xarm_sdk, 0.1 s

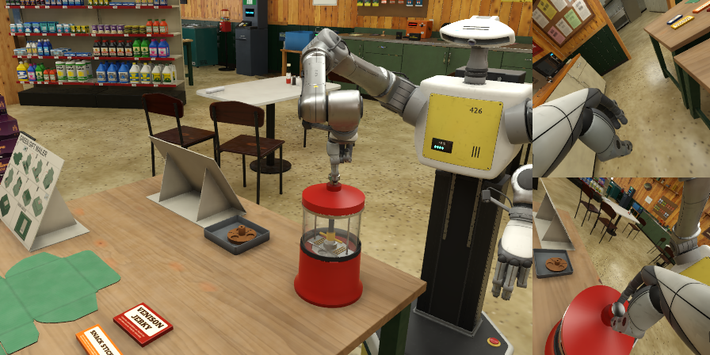R 588 -165 355, 0 -1 -100, -88 -47 0, 14, tips 15 29 134, 17 71 135, 7 49 68, -11 47 60. L 600 276 204, 0 0 -100, -99 -17 0, 30, tips 15 -27 134, 25 -73 135, 7 -74 135, -11 -44 71. Base. Camera 1569 411 794, -72 -59 -37, -64 77 0
right.set_servo_cartesian([587.6, -165.0, 354.6, 179.7, -0.4, -61.7])
right.set_gripper_position(116)
right.move_thumb(15.1, 29.4, 134.1)
right.move_index(17.2, 70.7, 135.5)
right.move_middle(6.9, 48.8, 67.6)
right.move_ring(-10.7, 46.8, 60.4)
left.set_servo_cartesian([600.2, 275.7, 203.8, -180.0, 0.1, -80.3])
left.set_gripper_position(246)
left.move_thumb(14.7, -27.3, 134.5)
left.move_index(25.3, -73.2, 135.2)
left.move_middle(6.8, -73.9, 135.4)
left.move_ring(-10.8, -43.8, 71.3)
base.move(0.0, 0.0, 0.0)

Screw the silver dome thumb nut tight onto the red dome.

right.set_servo_cartesian([586.7, -165.6, 353.9, 180.0, -0.4, -89.2])
right.set_gripper_position(0)
right.move_thumb(16.0, 45.0, 129.8)
right.move_index(19.3, 53.5, 130.3)
right.move_middle(6.9, 48.1, 68.2)
right.move_ring(-10.6, 46.1, 60.7)
left.set_servo_cartesian([599.8, 275.8, 204.0, -179.9, 0.2, -80.3])
left.set_gripper_position(249)
left.move_thumb(14.6, -26.6, 133.8)
left.move_index(25.8, -72.4, 135.2)
left.move_middle(6.7, -73.7, 135.3)
left.move_ring(-10.8, -43.7, 71.4)
